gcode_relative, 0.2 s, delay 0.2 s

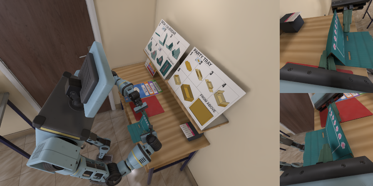R 461 84 50, -34 69 -64, 90 43 -1, 0. L 471 211 48, 54 -60 -59, -84 -41 -36, 2. Base. Camera 473 -458 1106, -6 66 -75, 100 9 0

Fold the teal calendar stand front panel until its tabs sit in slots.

T1 G91 G1 X-2.1 Y-0.9 Z1.7
T2 G91 G1 X1.1 Y0.6 Z0.3 A-0.7 B1.4 C0.0 S0.3
